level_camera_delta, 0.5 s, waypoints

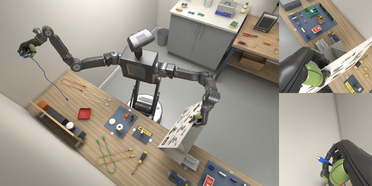R -771 697 722, -19 58 -79, -97 -21 8, 0, tips 18 40 105, 18 61 107, 6 45 62, -10 43 56, -22 41 51. L 279 961 364, -70 71 2, -49 -50 71, 0, tips 16 -42 122, 25 -55 123, 6 -54 122, -10 -44 56, -22 -42 51. Base. Camera 1364, -5 85 53, 100 5 0

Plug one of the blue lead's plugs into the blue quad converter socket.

R461572568518498495500t504526476i507469477m500500500r500499500l501499500 L499498502500500500500t504454463i495517491m497520487r500500500l501501501 B500500500
